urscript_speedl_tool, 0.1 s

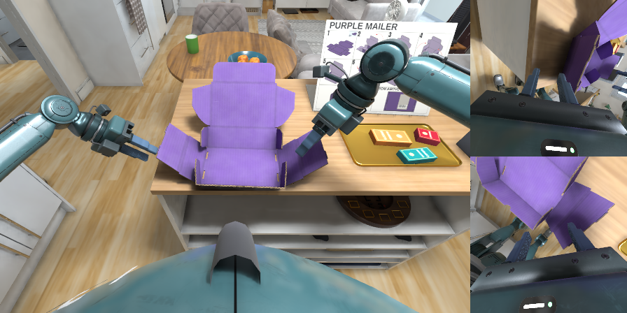R 174 358 356, -35 94 1, 64 22 74, 73. L -238 438 398, 66 74 12, 75 -66 -4, 36. Base. Head 0 49. Camera 1366, 0 75 66, 100 0 0

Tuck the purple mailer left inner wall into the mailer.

speedl(in_tool([0.102, 0.023, 0.031, -0.24, -0.30, -1.10]), a=5) # right
rq_move(0) # right
speedl(in_tool([0.038, 0.006, 0.007, -0.19, 0.09, 0.00]), a=5) # left
rq_move(155) # left
set_base([0.000, 0.000, 0.00])
set_head([0.00, 0.00])
